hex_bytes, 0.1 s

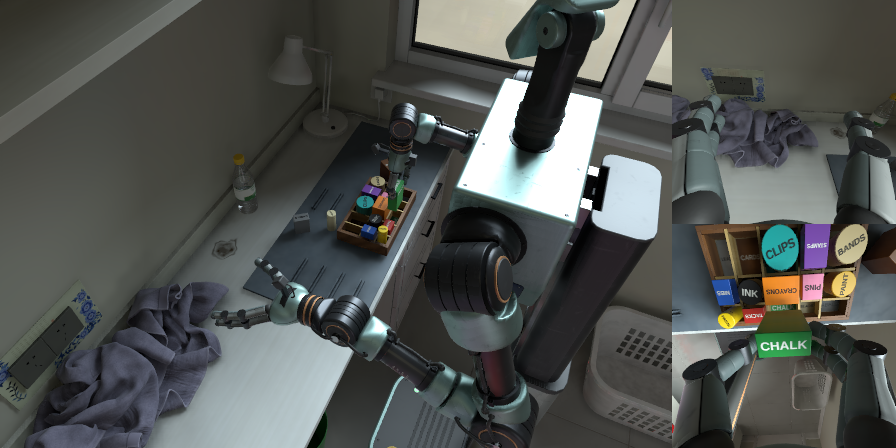R 162 1037 1072, 1 100 2, 43 -2 90, 49, tips 0 -33 145, 12 33 146, -12 33 146. L -199 857 594, -89 19 42, 43 0 90, 126, tips 0 75 145, 12 -74 147, -12 -74 147. Base. Camera 1210, -1 74 67, 100 1 0

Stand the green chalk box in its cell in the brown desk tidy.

7F380186680E802801BAB800800800800800800800800800800800800800800800000800800800800800800800800800800800800
